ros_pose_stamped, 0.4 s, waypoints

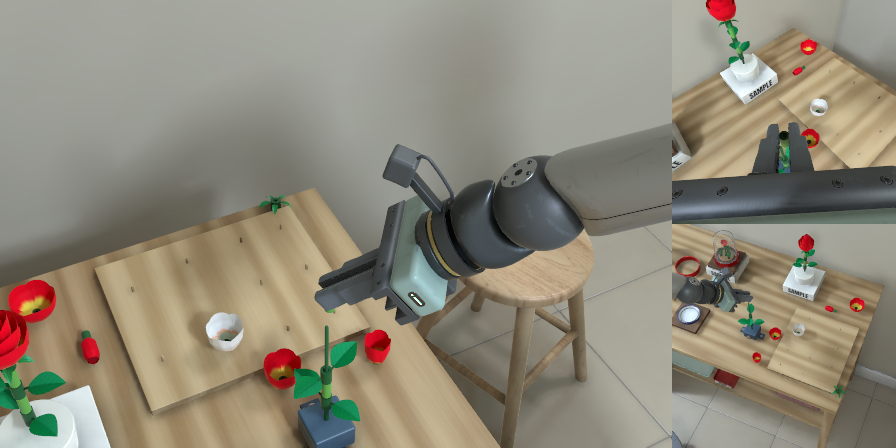R 526 -364 240, 62 -46 -64, -59 -80 0, 9. Base. Camera 764 122 849, -32 -64 -69, -90 44 1
pose: {position: {x: 0.5258, y: -0.3642, z: 0.2395}, orientation: {x: 0.860, y: -0.284, z: 0.403, w: 0.132}}
gripper: {position: 0.0093}
base: {forward: 0.0000, left: 0.0000, turn_left: 0.000}

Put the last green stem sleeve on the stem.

pose: {position: {x: 0.5315, y: -0.3592, z: 0.2305}, orientation: {x: 0.860, y: -0.284, z: 0.403, w: 0.131}}
gripper: {position: 0.0080}
